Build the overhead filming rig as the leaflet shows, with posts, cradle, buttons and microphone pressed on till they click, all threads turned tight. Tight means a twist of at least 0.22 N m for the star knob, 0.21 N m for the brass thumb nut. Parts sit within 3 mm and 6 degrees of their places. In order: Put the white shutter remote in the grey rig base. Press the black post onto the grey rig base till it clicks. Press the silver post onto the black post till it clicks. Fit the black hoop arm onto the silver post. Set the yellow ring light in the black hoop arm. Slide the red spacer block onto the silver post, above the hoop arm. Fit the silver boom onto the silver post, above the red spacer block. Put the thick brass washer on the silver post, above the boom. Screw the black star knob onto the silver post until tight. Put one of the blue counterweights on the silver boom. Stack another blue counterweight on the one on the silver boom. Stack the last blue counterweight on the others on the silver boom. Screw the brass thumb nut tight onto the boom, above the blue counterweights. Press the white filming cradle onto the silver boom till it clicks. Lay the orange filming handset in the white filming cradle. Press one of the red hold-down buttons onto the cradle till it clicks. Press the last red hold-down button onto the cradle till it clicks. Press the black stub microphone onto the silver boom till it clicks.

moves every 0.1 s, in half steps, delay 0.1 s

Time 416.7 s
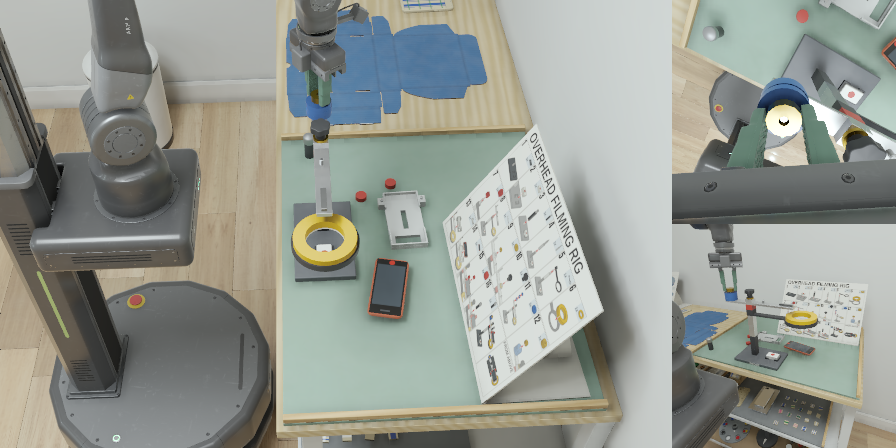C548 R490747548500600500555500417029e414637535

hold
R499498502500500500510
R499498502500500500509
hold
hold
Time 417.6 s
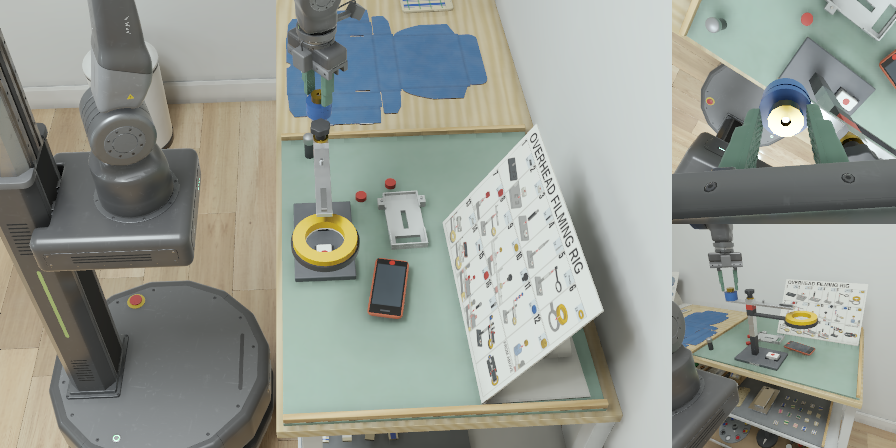C548 R490747548500600501573500432038e414637535

R500500500500390500500
R498498499500390500500
R498498499500390500500
R500500500500390500500
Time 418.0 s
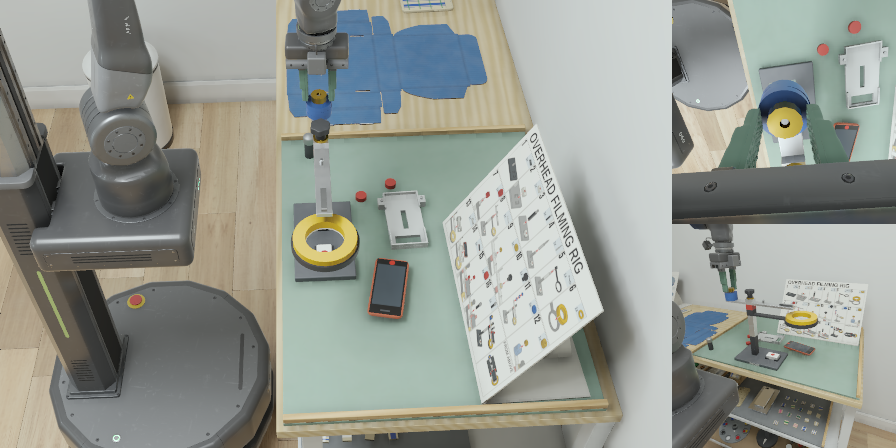C548 R490747548500600501600500509038e414637535

R500500500500390500500
R498500499500390500500
R498500499500390500500
R498500499500390500500
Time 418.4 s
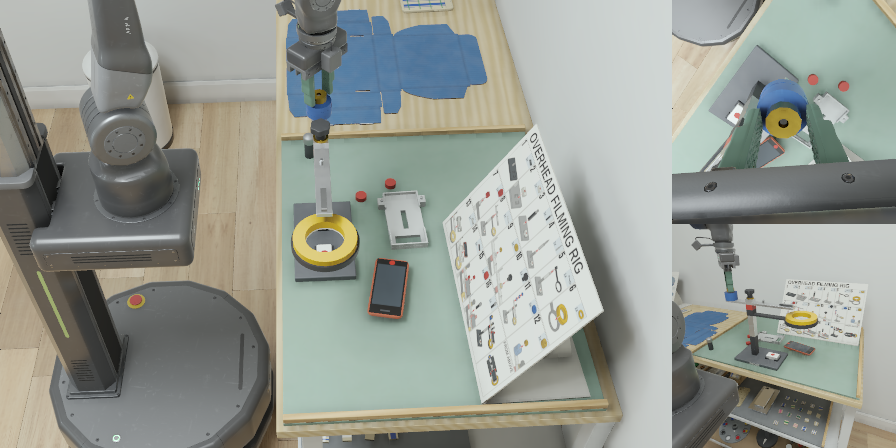C548 R490747548500600500560500580038e414637535

R500498500500390500500
R500498500500390500500
R498500499500390500500
R498500499500390500500
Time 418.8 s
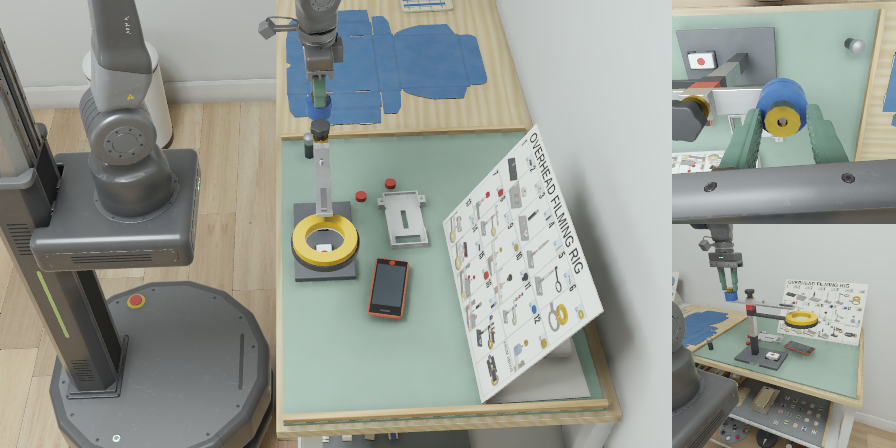C548 R490747548500600500480500598038e414637535

R500500500500390500500
R500498500500390500500
R498498499501390498500
R498500499501390498500
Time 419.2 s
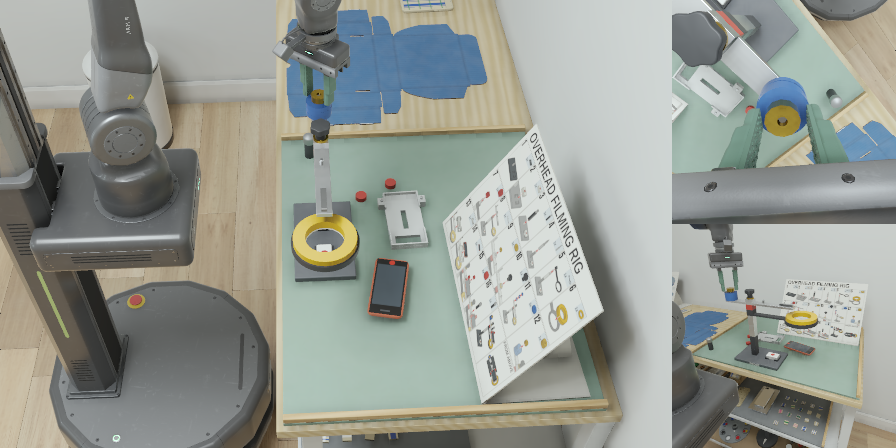C548 R490747548500600500414500551038e415637535

R498500499500390500500
R500500500500388500500
R500500500500388500500
R498500499500390500500
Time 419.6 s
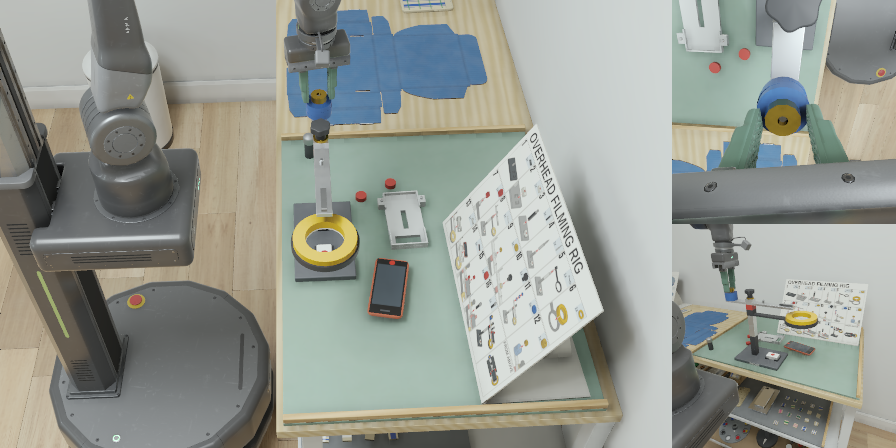C548 R490747548500600501405500469038e414637535

R498498499500390500500
R500498500501390498500
R500500500501390498500
R498500499500390500500
